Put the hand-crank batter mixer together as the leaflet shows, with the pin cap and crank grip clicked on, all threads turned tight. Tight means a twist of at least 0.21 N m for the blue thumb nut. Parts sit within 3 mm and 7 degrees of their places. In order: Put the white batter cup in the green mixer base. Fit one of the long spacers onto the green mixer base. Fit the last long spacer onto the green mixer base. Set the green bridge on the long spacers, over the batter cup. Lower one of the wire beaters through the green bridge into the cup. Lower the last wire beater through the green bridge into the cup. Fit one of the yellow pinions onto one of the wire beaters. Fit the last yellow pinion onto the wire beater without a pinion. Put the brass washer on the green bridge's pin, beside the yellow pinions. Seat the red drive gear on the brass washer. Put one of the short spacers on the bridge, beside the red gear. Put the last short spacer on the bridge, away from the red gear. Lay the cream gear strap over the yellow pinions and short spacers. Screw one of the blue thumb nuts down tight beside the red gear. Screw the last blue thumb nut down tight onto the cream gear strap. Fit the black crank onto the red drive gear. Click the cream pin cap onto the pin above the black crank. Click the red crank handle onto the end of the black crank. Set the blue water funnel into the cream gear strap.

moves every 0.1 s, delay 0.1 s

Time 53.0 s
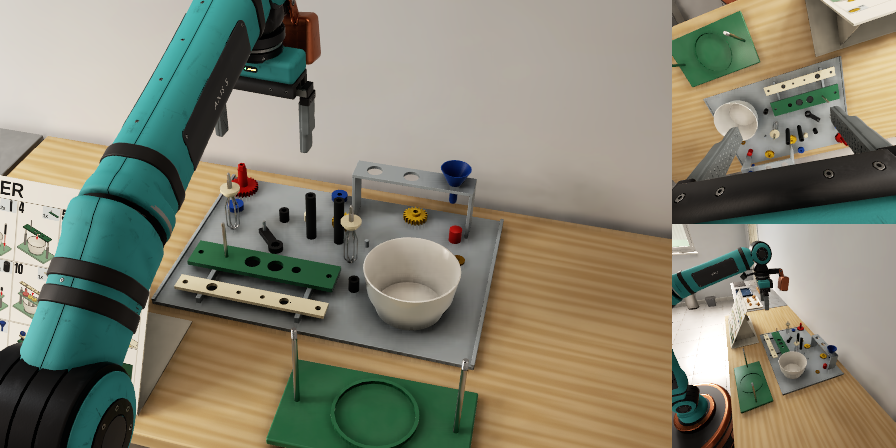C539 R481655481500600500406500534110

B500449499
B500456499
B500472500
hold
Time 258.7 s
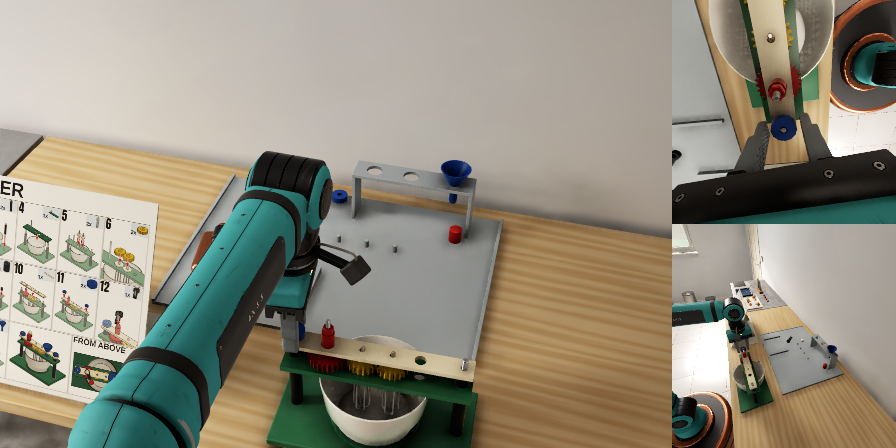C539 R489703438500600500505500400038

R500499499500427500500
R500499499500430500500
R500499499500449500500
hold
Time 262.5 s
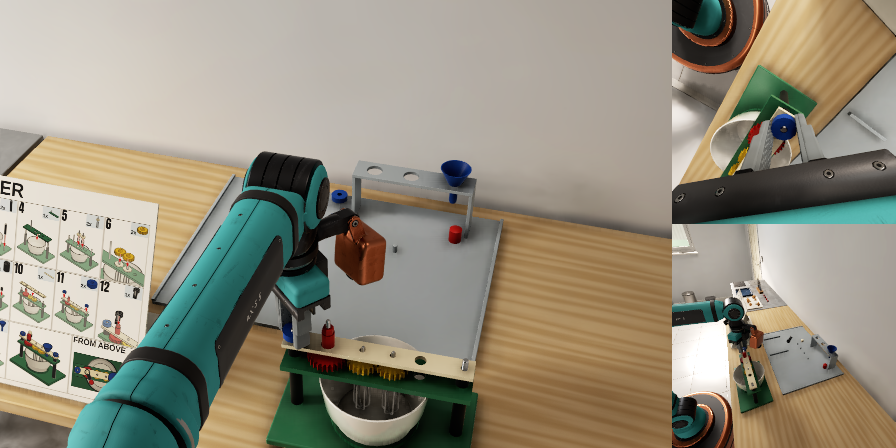C539 R489703438501600500447500585028

R500499498500510500500
R500499498500520500500
R500499498500528500500
R500499498500531500500
R500499498500531500500
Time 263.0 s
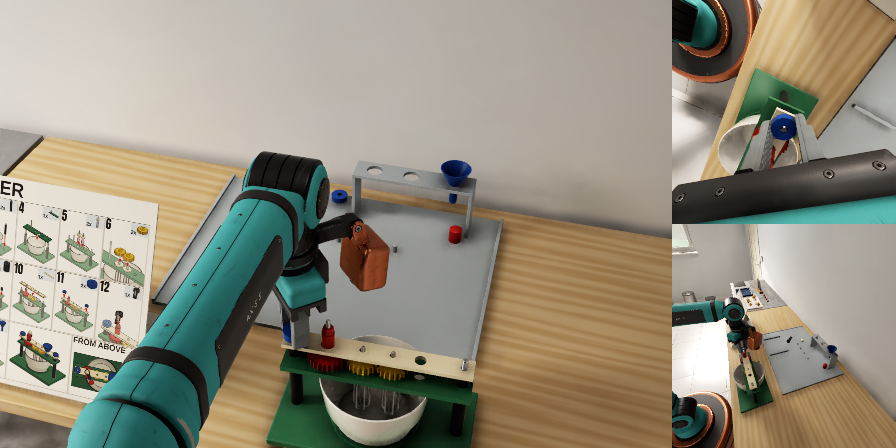C539 R489703438501600500462500593028

R500499498500530500500
R500499498500522500500
hold
hold
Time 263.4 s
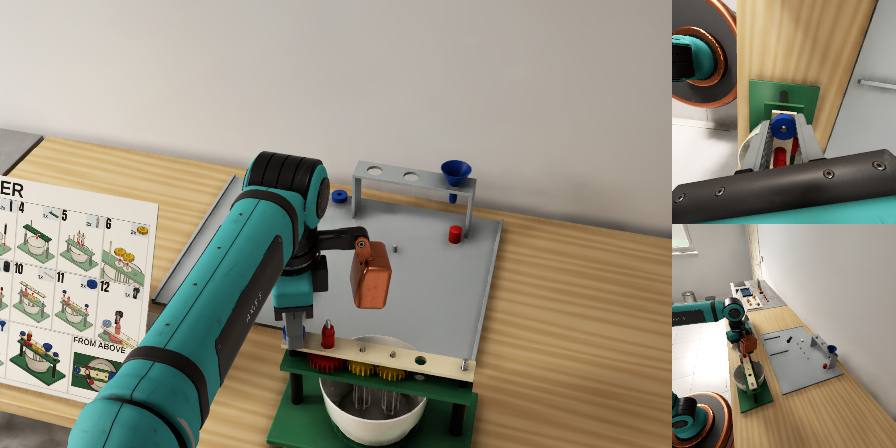C539 R489703438501600500496500600028

hold
hold
R500499499500510500500
R500499499500521500500
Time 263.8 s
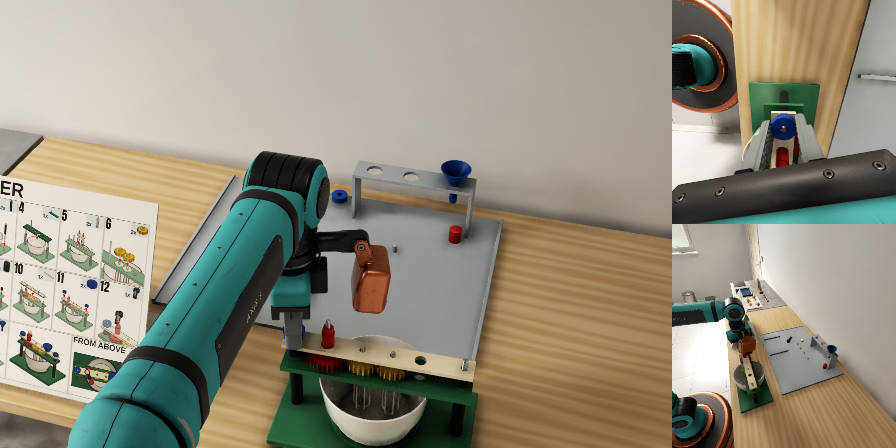C539 R489703438501600500498500600028

R500499498500530500500
R500499498500532500500
R500499498500524500500
hold
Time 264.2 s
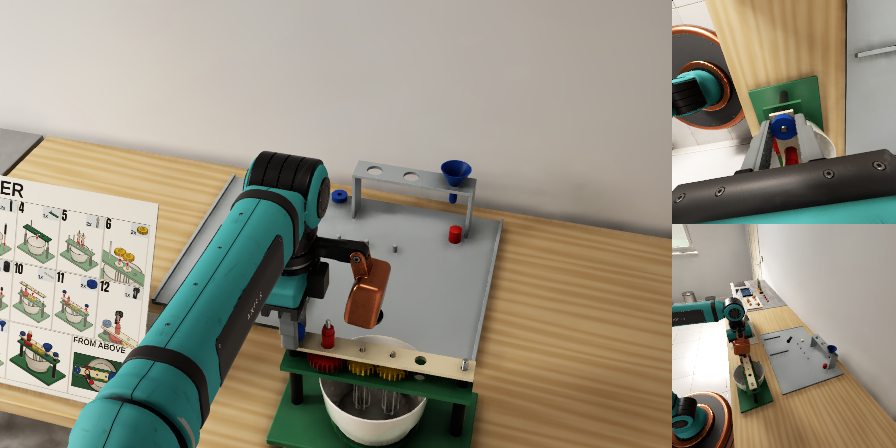C539 R489703438501600500531500595028

hold
hold
hold
R500499499500501500510
hold
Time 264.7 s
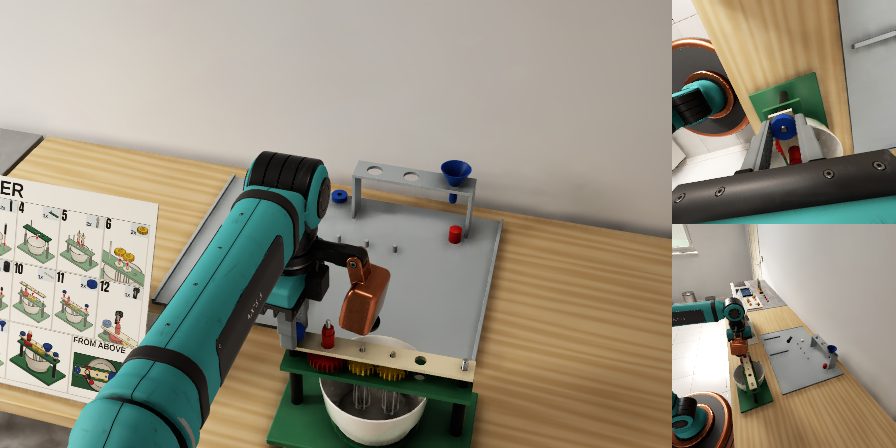C539 R489703438500600500535500594028

hold
R500499499
hold
hold
R500491499
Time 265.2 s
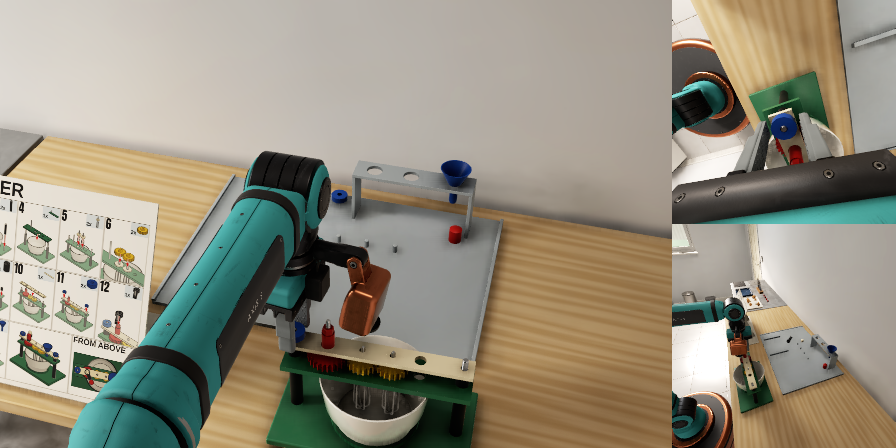C539 R489703438500600499536500593038

R500482500500499500500
R500472504500497500500
R501469511500492500500
R503477525500481500500
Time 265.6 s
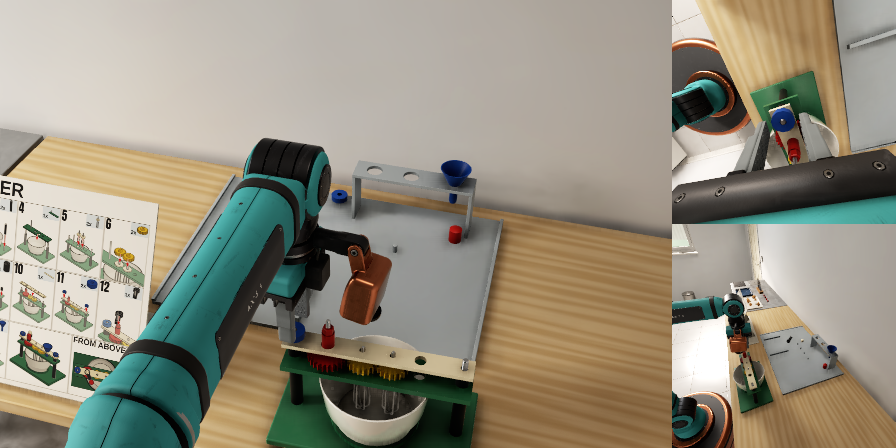C539 R489696439500600500533500594038

R504489538500471500506
R506499549500463500500
R506504553500460500500
R507505554501458500500
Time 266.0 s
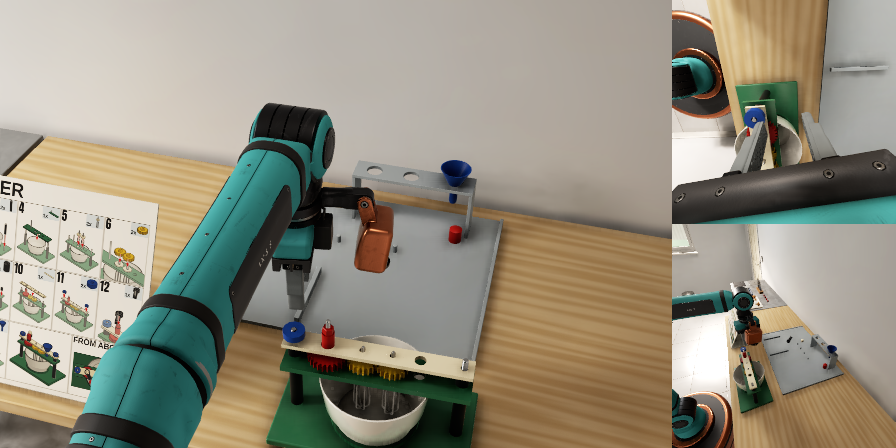C539 R491694453501600499498501600044

R506505554501458500500
R507505554501458501500
R506505555500459500500
R507506555500459500500
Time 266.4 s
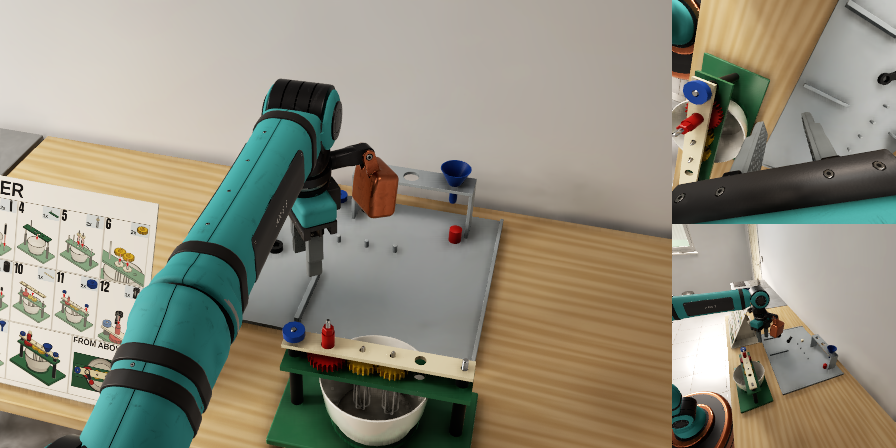C539 R494696471500600500452501588044

R507505555501459500500
R507505554501458501500
R507505554501458501500
R507505554500459500500
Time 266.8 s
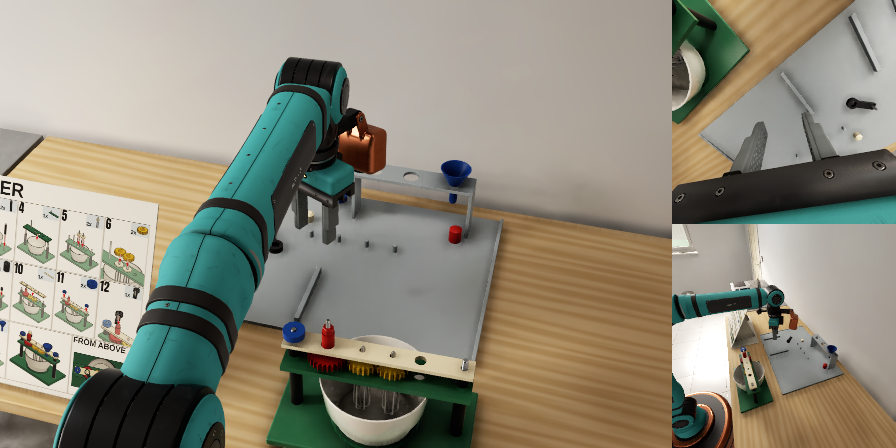C539 R496698487500600500421500562044

R507505555500459500500
R507505555501459500500
R506505555501458500500
R506505554501458500500
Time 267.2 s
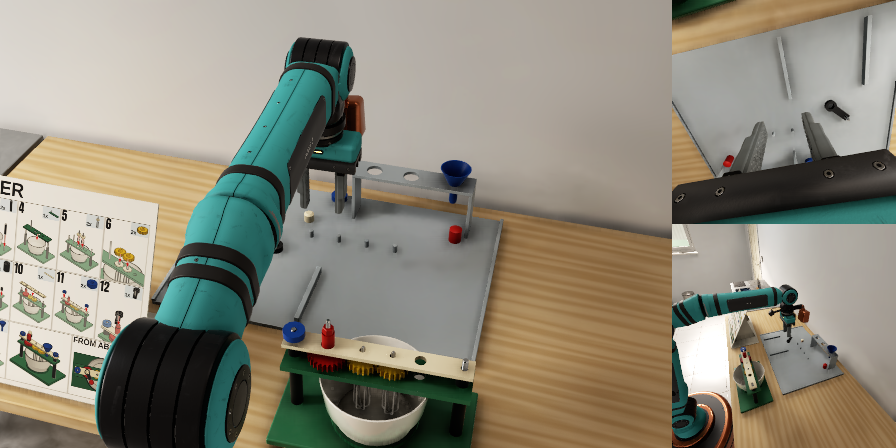C539 R499700507500600500401500514044

R506504554500458500500
R507505554500459500500
R507505554500459500500
R507505554500459500500
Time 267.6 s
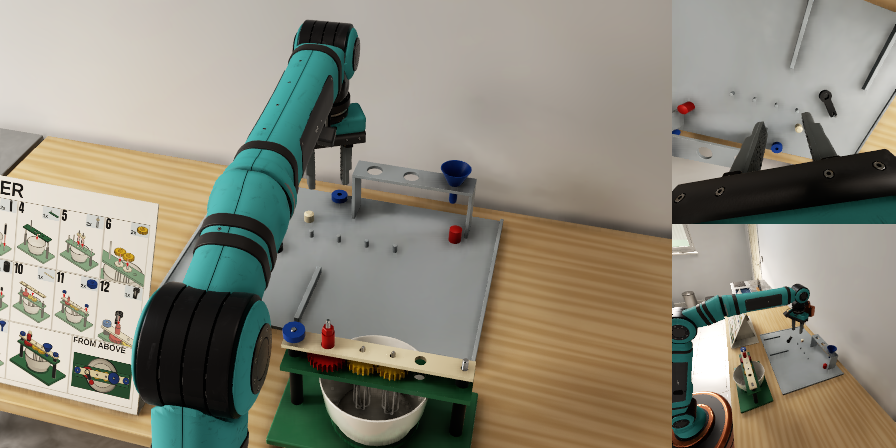C539 R501702525500600500405500467044

R507505554500459500500
R507505553500458501500
R507507551500459501500
R506509545501460501500
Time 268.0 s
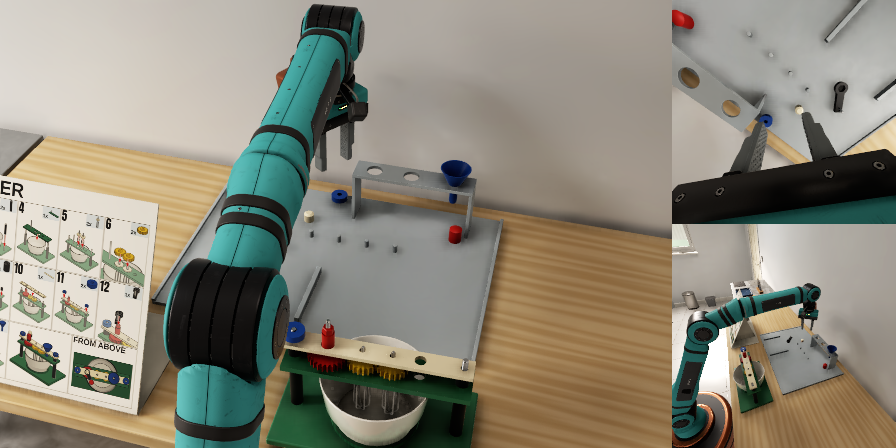C539 R503704543500600499430500428044

R505516538501463500500
R504531530501474500500
R504547524500485500500
R503557515500495500500
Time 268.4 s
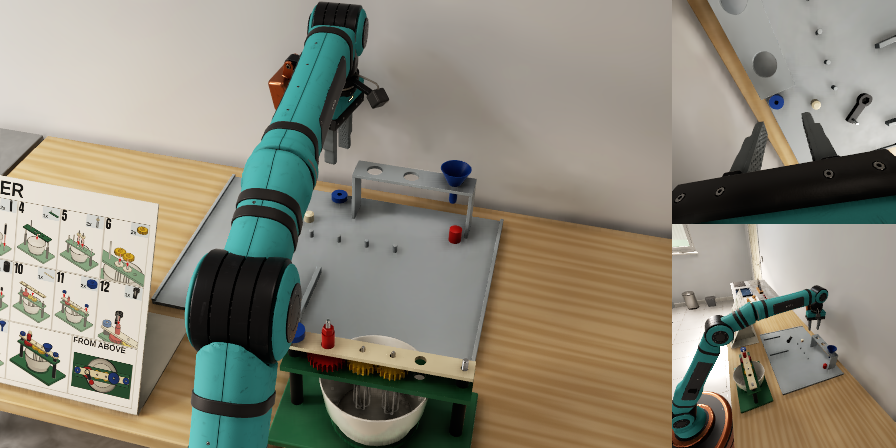C539 R504710553500600500457500410044

R502557507
R500545501
R500532498
R500518499
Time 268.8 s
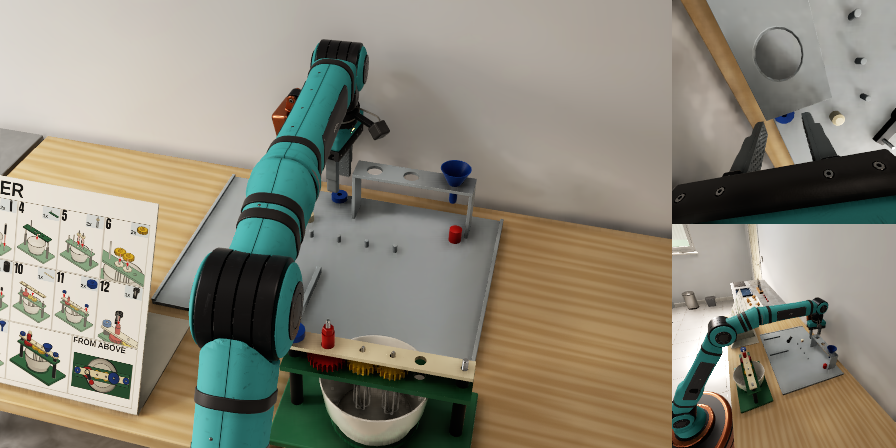C539 R505729557500600500459500409044

R500508499
hold
hold
hold
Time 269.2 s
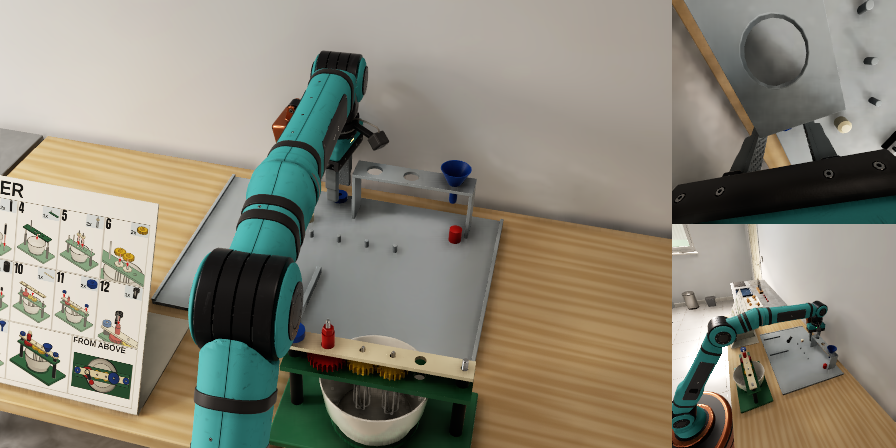C539 R505732557500600500459500409044

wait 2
R501503499
R501507499
R501511499
R501511499
hold
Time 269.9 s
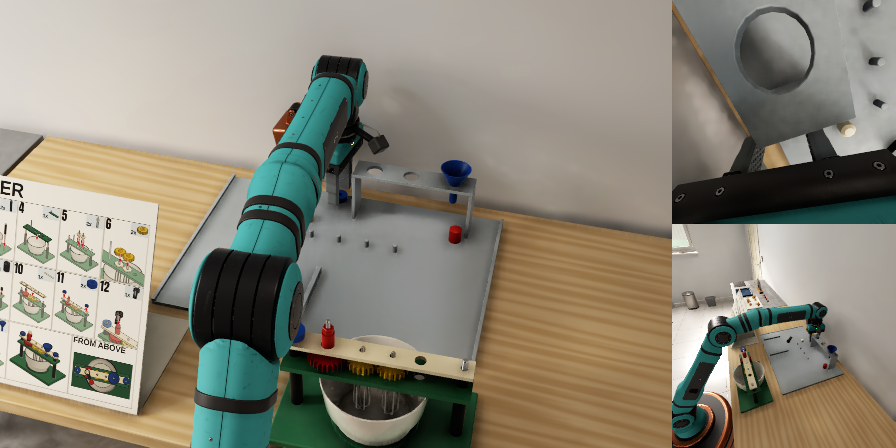C539 R505734557500600500459500409044

R500504498
R500500499
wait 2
R500499499500500500480
hold
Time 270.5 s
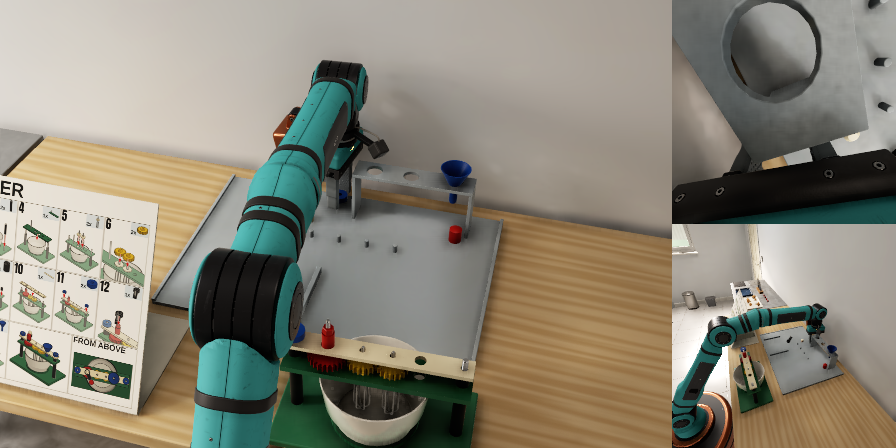C539 R505736557500600500459500409044

hold
hold
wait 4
R501490499
R501480499
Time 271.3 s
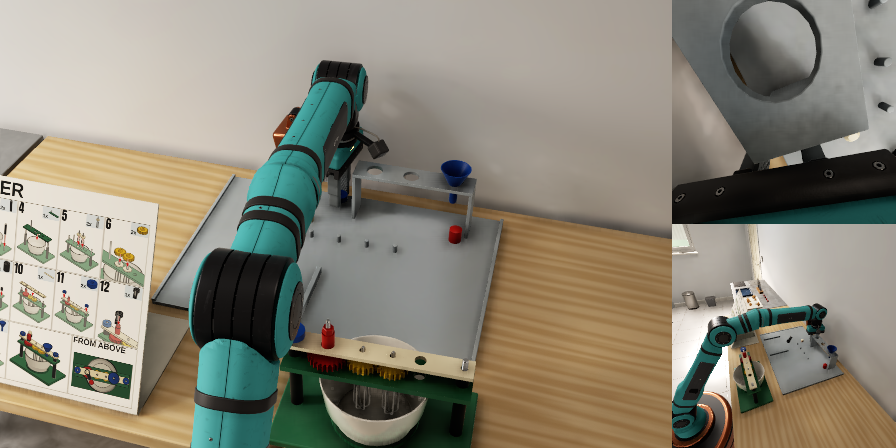C539 R505736557500600500459500409029

R501464499
R500451498
R500438497
R501432493
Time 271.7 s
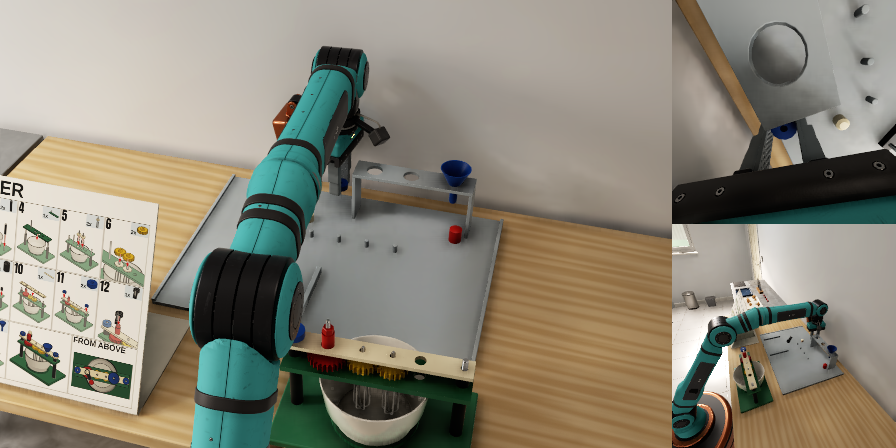C539 R505725557500600500459500409029

R505433482
R510440467500499500500
R515455450500498500500
R518470438500497500500
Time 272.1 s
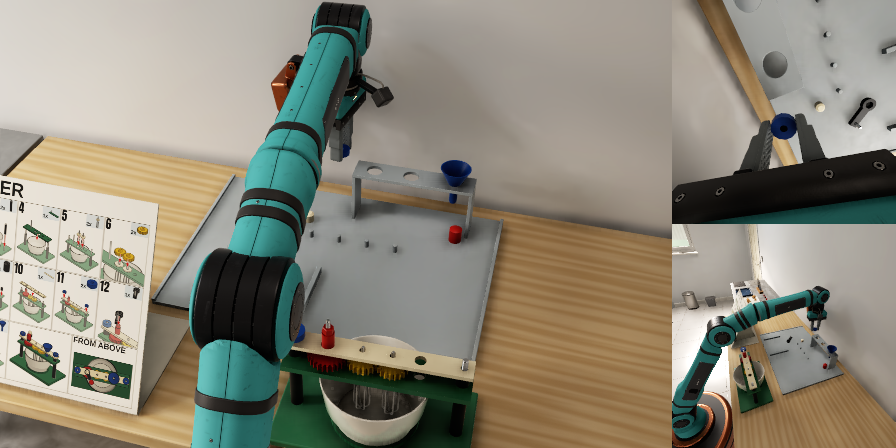C539 R506707553500600500459500409029

R520484432500497500500
R521491429500497500500
R522494428
R521495428500498500500
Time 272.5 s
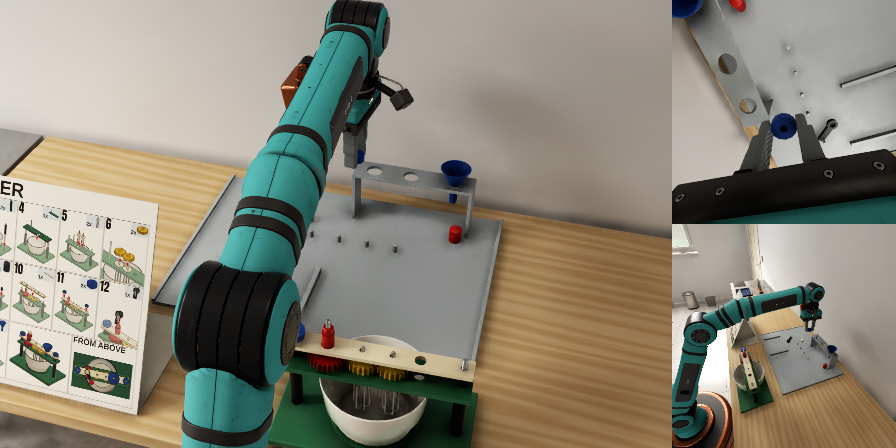C539 R512699532500600500462500408029

R521495428500497500500
R521495428
R521494428499497500500
R521494428499498499500
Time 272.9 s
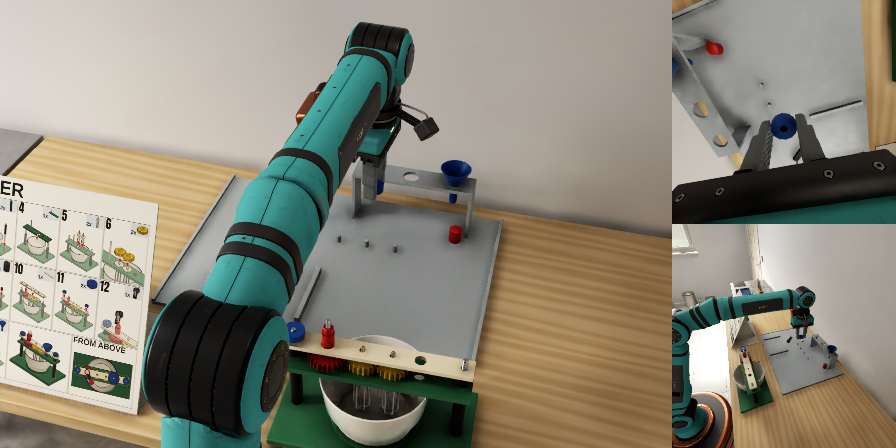C539 R520698506500600501465501406029

R521495428499497499500
R521495428
R521495428500497500500
R520495428500497500500
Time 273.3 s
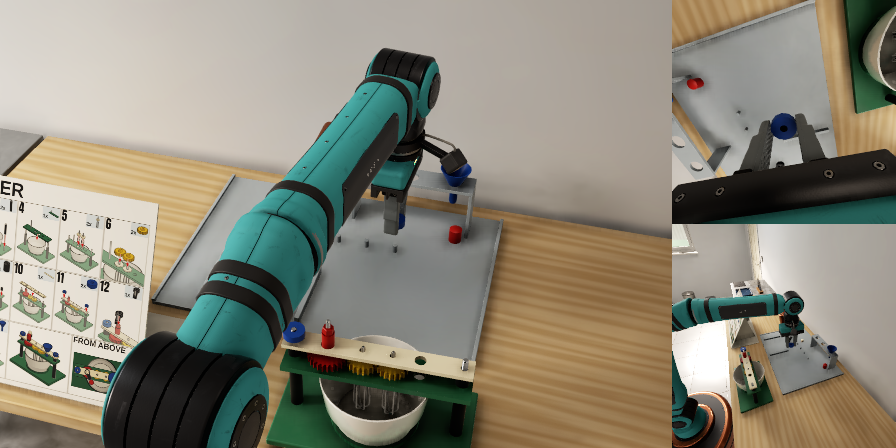C539 R526697486500600500468500405029

R520495428500497500500
R520495428
R521495429499498500500
R521495429499498500500
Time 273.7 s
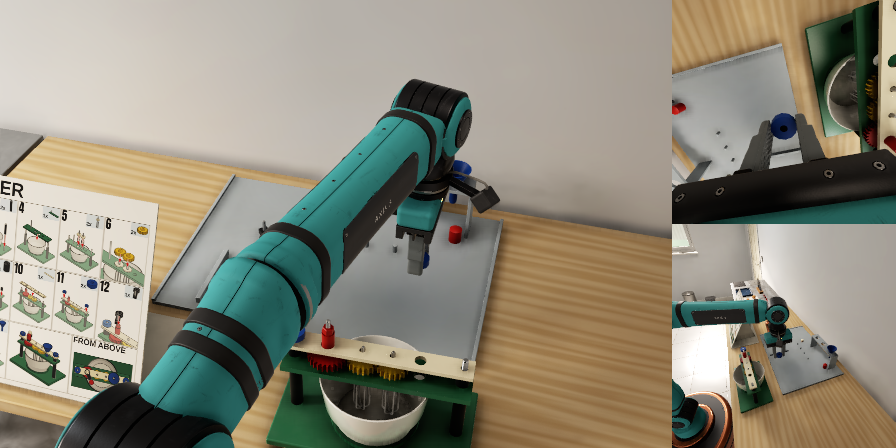C539 R533695460500600501471501404029

R521495429499497500500
R520494429
R519495434500497499500
R516498442
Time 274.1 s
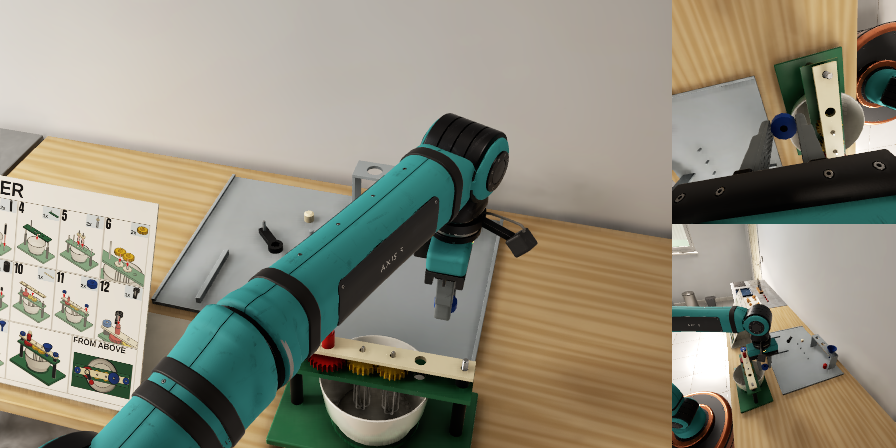C539 R539694440499600501473500404029

R511506460
R506512478
R502512492
R500507498499500500500
